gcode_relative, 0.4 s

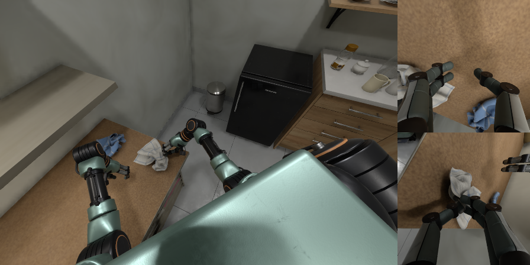R 514 -54 880, 14 69 -71, 14 69 71, 0, tips 0 -7 145, 12 1 145, -12 4 146. L 502 185 884, -1 -1 -100, 31 95 -2, 38, tips 0 28 145, 12 -27 146, -12 -27 147. Base. Head -28 55. Camera 117 -34 1586, 50 -27 -82, -47 -88 0

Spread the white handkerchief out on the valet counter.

T1 G91 G1 X-2.6 Y21.0 Z0.1 A-0.3 B-0.3 C1.9 S0.0
T2 G91 G1 X0.0 Y0.0 Z0.0 A0.0 B0.0 C0.0 S37.7
M100 (base) 3.1 -3.3 -2.1
